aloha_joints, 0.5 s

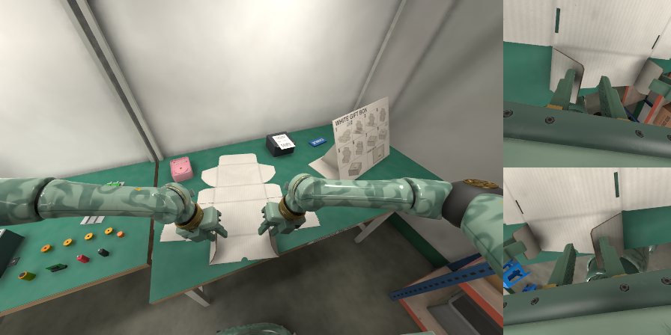R joints 72 42 -92 116 91 -69 91, 383 -75 74, -1 41 -91, 2 -91 -41, 34. L joints 89 40 -113 117 88 -53 96, 383 80 71, 1 -39 -92, 2 -92 39, 34. Torso joints 327. Base. Camera 152 -6 586, 71 -6 -70, -8 -100 0
[1.550, 0.694, -1.964, 2.044, 1.536, -0.930, 1.667, 0.31, 1.255, 0.735, -1.601, 2.030, 1.585, -1.205, 1.593, 0.31, 0.327, 0.000, 0.000, 0.000]

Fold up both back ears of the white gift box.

[1.677, 0.760, -1.965, 1.882, 1.851, -1.110, 1.410, 0.51, 1.390, 0.784, -1.589, 1.859, 1.825, -1.375, 1.424, 0.51, 0.327, 0.000, 0.000, 0.000]
